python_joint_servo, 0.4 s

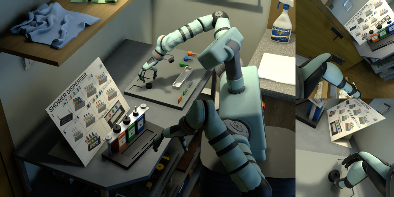R joints 126 106 -122 118 109 -41 14, 490 -343 75, 0 1 -100, 88 47 0, 43, tips 13 11 104, 20 67 105, 5 67 105. L joints 130 131 -62 128 156 -120 72, 301 382 316, 0 0 -100, -100 0 0, 81, tips 13 10 103, 18 -89 104, 3 -90 105. Torso joints 159. Base. Camera 203 1410 1329, 13 -78 -61, -99 -15 -2
right.servo_j([2.197, 1.850, -2.132, 2.067, 1.911, -0.717, 0.245])
right.gripper.move(0.043)
right.move_thumb(0.013, 0.011, 0.104)
right.move_index(0.020, 0.067, 0.105)
right.move_middle(0.005, 0.067, 0.105)
left.servo_j([2.275, 2.295, -1.091, 2.235, 2.716, -2.092, 1.259])
left.gripper.move(0.081)
left.move_thumb(0.013, 0.010, 0.103)
left.move_index(0.018, -0.089, 0.104)
left.move_middle(0.003, -0.090, 0.105)
torso.move(0.159)
base.move(0.000, 0.000, 0.000)

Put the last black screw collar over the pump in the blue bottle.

right.servo_j([2.155, 1.842, -2.145, 2.056, 1.884, -0.666, 0.214])
right.gripper.move(0.044)
